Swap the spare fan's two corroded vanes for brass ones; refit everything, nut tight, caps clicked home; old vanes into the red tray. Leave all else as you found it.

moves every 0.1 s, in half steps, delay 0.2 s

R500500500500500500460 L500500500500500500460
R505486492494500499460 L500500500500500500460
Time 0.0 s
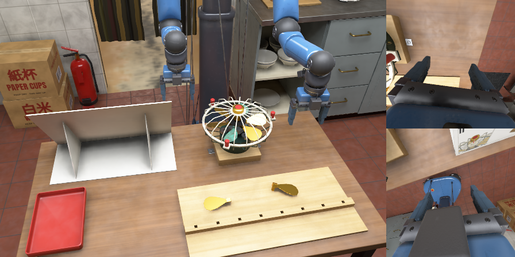C542 R480701512500600500400500496094e471667587 L591701477500600500600500504094e583655555

R510462481484500498460 L500498500500500500460
R523444452478500496500
R543434420478500496460 L500500502500500500460
R555436397484500496466 L500500500500500500469
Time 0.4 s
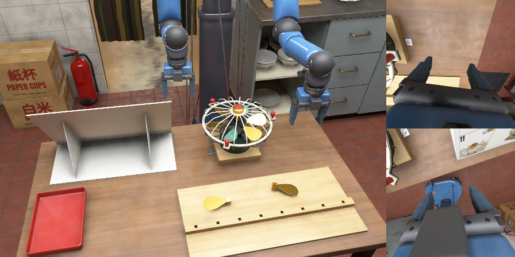C542 R483694507502599490400501496074e471667585 L591701477500600500600500504071e583655555

R562448388492500497500
R564464386502500498500
R562476388512500501500
R552490409520500502500
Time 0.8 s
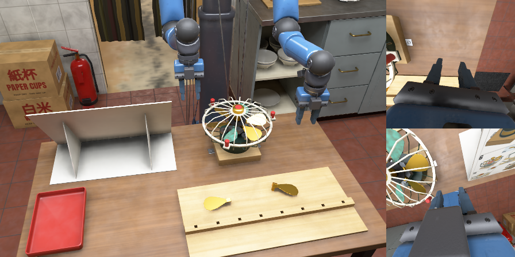C542 R496682483503599484400503496040e478660562 L591701477500600500600500504040e583655555

R536502439522500504500
R519506470516500504500
R505504490
hold
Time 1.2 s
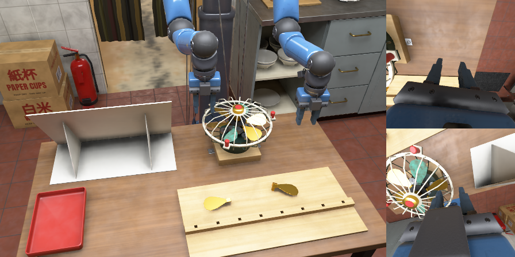C542 R505682468500600499400500496040e485647542 L591701476500600500600500504040e583655555

hold
hold
hold
R502498498
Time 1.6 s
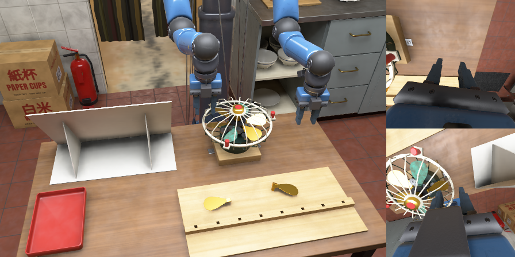C542 R505682468501600499400500496040e485647542 L591700477500600500600500504040e583655555

R500488500e500488498 L500488500e500488500
R500472502e500472500 L500472500e500472500
R500464502e500462500 L500464502e500462500
R500466502e500466500 L500466502e500466502
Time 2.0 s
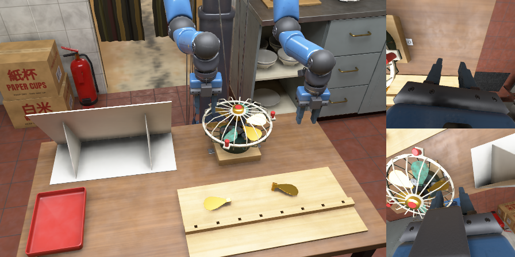C542 R505679468500600499400500496040e485644542 L591698476500600500600500504040e583652555

R500480502e500478500 L500478502e500480500
hold
hold
hold
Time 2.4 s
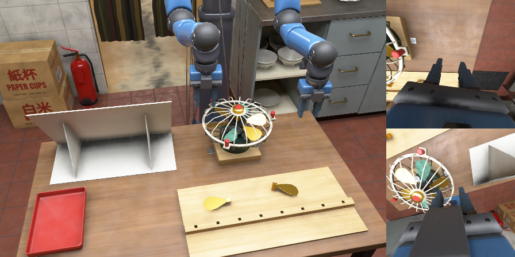C542 R505674468501600499400500496040e485640542 L591693477500600500600500504040e583647555

hold
hold
B500498502
B502491509
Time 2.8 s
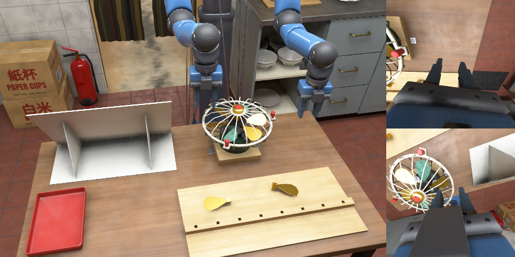C542 R505674468500600499400500496040e485640542 L591693477500600500600500504040e583647555

B504481518
B505470528
B507462536
R490500498 B510454544
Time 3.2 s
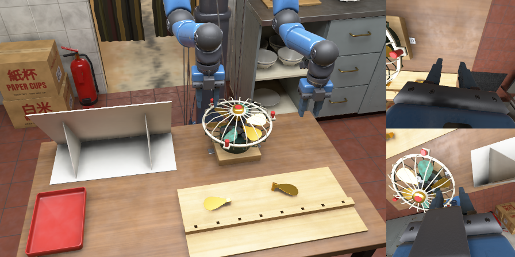C542 R506674466500600499400500491040e481640539 L592693479500600500600500509040e578647557

B511447550
B512442555
B514438560
B515436562
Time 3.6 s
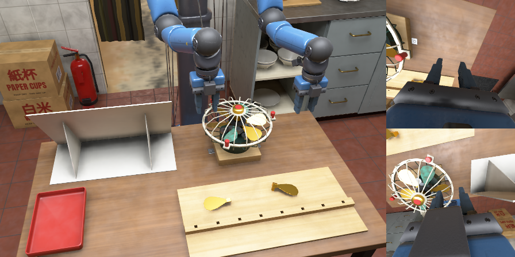C542 R506674458501600499403500476040e471640527 L589693485500600500597500524040e565647560

B515436563
B514436562
B513438559
B512442555
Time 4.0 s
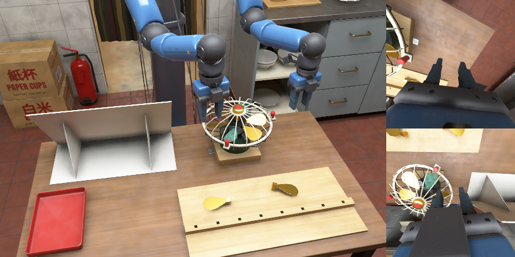C542 R509674449501600499409501458040e462640510 L586693491500600500591500542040e547647560

B512448550
B510455544
B507463536
B505471528
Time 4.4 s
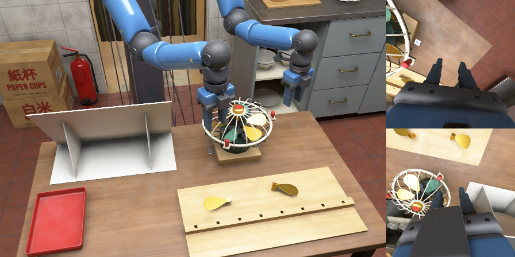C542 R512674442501600499417501444040e457640495 L581693495500600500583500556040e533647558

B504481519
L502500504 B502491509
hold
hold
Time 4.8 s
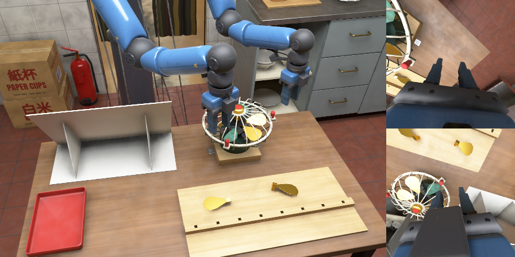C542 R514674440501600500420501439040e456640489 L580693497500600500579500561040e528647556

hold
hold
hold
R501500498503518500492 L492488493500486500492
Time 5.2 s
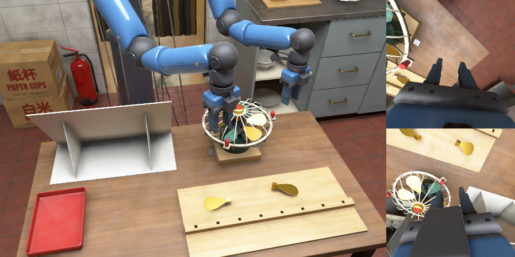C542 R515674441501600499420500439040e456640489 L581693498500600500579500561040e528647556

R506502502507538498500 L488476487500470503500
R513514503510562498500 L477470472499452507500
R519528503513582501500 L466470460499436510500
R522538506514588502500 L460474452502426510500
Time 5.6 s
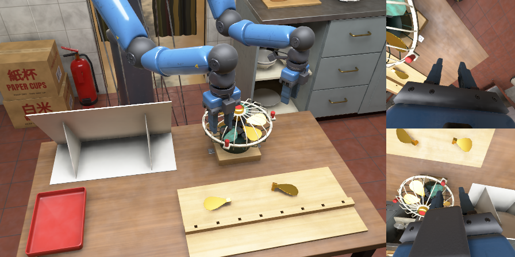C542 R516676440502600503407503464039e456639488 L577689494498600499564502577032e528646554

R520542504513586503500 L457480446504422511500
R514536502510568504500 L460488449505424512500
R507526501509546502500 L463494457506430511500
R502514501504524501500 L473504471505446507500
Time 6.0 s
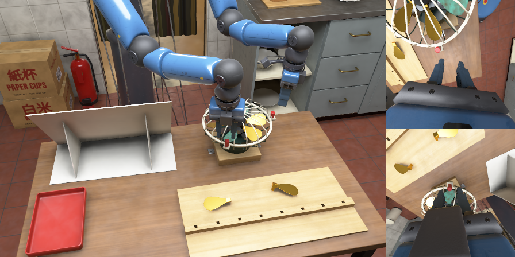C542 R521684441504599512403501525032e458636486 L569685483490599499512503599032e529642547

L485510484502466504500
L494508495500484503500
hold
hold
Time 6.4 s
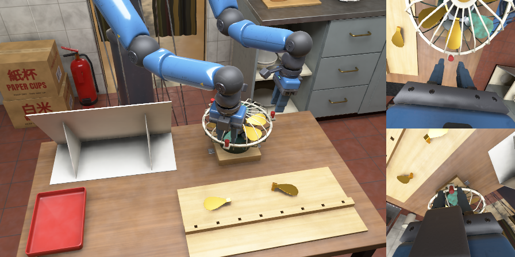C542 R521686441505599513406500535032e458636486 L565686478487599498483500599032e528641545

R500500500
R500502500 L498502499
R499516502 L498514499500498500500
R497530503 L497530500
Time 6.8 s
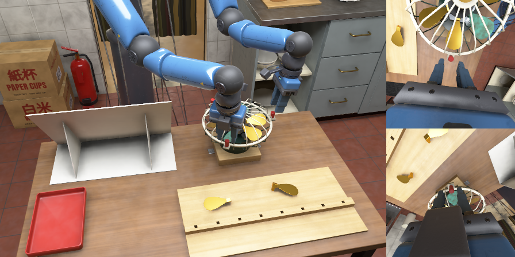C542 R521686441505599513406500535032e458636486 L565686478487599498483500599032e528641545

R499536502 L497534500
R500530500501498498468 L497530500499500502468
R500516500 L500518500
R500504500498500499500 L502506501500500500500
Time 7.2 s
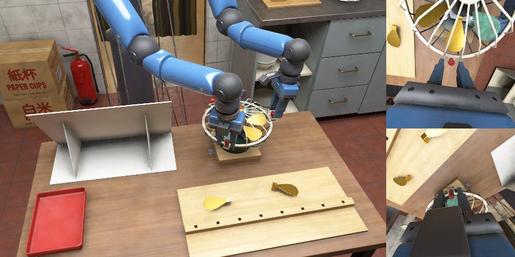C542 R521693442505599514406500534032e457637486 L564693478486599498482500598032e528641546

hold
L499498502
hold
R500496500 L498496499
